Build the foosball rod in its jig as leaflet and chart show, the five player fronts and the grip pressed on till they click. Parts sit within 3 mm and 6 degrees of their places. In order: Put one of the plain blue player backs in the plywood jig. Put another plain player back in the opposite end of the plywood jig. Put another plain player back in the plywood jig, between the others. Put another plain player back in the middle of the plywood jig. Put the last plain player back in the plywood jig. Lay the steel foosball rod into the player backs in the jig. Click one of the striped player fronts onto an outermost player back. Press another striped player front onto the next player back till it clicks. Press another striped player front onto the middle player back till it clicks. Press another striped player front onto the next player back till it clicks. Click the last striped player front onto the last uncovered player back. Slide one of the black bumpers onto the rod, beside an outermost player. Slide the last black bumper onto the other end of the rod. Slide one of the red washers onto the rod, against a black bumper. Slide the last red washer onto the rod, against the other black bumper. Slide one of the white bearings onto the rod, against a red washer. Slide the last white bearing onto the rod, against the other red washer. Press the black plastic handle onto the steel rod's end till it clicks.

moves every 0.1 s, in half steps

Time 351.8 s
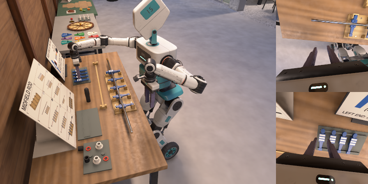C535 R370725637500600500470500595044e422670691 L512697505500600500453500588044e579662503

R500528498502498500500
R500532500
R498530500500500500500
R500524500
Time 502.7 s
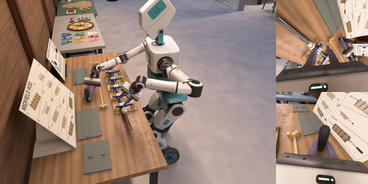C535 R398734566477550417403500526031e462707679 L466712531451580535422442523041e573663496

R500466500 L491498502493508504500
R499432502 L480494505483516508500
R499412516499504496500 L473490507478520510500
R501410534499508489500 L469490506476522512500
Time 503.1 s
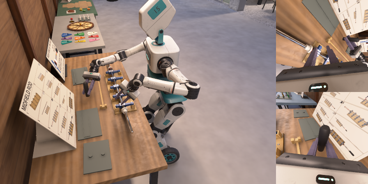C535 R398719568476551417404502529031e460702682 L462710531450581531429442540041e569665494

R504422559498512479500 L469488508473524513500
R506440581497516472500 L467488507473524513500
R507448591496518470500 L467488507473524513500
R509452592497520468500 L467488505473524513500
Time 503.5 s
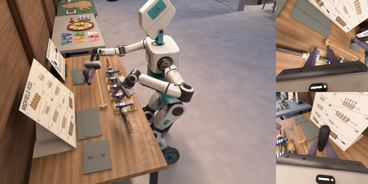C535 R400705586476553419411522541031e458697695 L454708533447582524445446563041e560668492

R509454592497520468500 L467488507475524514500
R507458593498520470500 L469488508475524514500
R507462593498520470500 L469488508473524513500
R507468593496520470500 L467486507473524513500
